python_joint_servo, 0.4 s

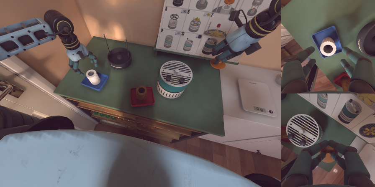R joints 106 52 -95 101 -83 81 -75, 523 -195 1071, 21 14 -97, 56 -83 0, 0, tips 19 -6 130, 19 7 130, -19 15 131, -19 -14 131. L joints 90 82 -95 110 -92 85 -1, 419 387 949, 0 0 -100, 87 -49 0, 67, tips 19 42 131, 19 -41 131, -19 -42 131, -19 42 131. Torso joints 712. Base. Head 15 62. Camera 116 18 1393, 45 12 -88, 26 -97 0
right.servo_j([1.842, 0.916, -1.651, 1.767, -1.452, 1.419, -1.308])
right.gripper.move(0.000)
right.move_thumb(0.019, -0.006, 0.130)
right.move_index(0.019, 0.007, 0.130)
right.move_middle(-0.019, 0.015, 0.131)
right.move_ring(-0.019, -0.014, 0.131)
left.servo_j([1.569, 1.436, -1.662, 1.925, -1.606, 1.479, -0.025])
left.gripper.move(0.067)
left.move_thumb(0.019, 0.042, 0.131)
left.move_index(0.019, -0.041, 0.131)
left.move_middle(-0.019, -0.042, 0.131)
left.move_ring(-0.019, 0.042, 0.131)
torso.move(0.712)
base.move(0.000, 0.000, 0.000)
head.move(0.264, 1.081)

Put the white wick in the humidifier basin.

right.move_thumb(0.019, -0.004, 0.130)
right.move_index(0.019, 0.003, 0.129)
right.move_middle(-0.019, 0.010, 0.130)
right.move_ring(-0.019, -0.011, 0.130)
left.servo_j([1.492, 1.411, -1.710, 1.902, -1.656, 1.365, -0.006])
left.move_index(0.019, -0.042, 0.131)
left.move_ring(-0.019, 0.043, 0.130)
head.move(0.265, 1.080)
